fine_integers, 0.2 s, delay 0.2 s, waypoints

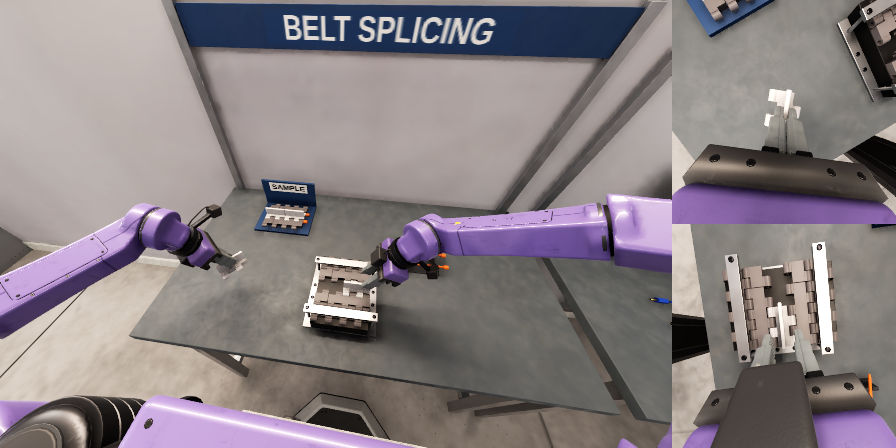R 433 -26 971, 0 46 -89, 100 8 4, 30. L 422 352 984, 30 -24 -92, -63 -77 0, 5. Base. Camera 128 13 1495, 67 10 -73, 15 -99 0
43297,-2599,97067,-18783,-20485,-5029,3009,42204,35216,98412,27898,-9955,5558,509,0,0,0

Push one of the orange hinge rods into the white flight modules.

45340,-9061,97763,-12012,-27099,-6370,3009,42560,23542,98821,25025,-14654,5042,0,13,1,12
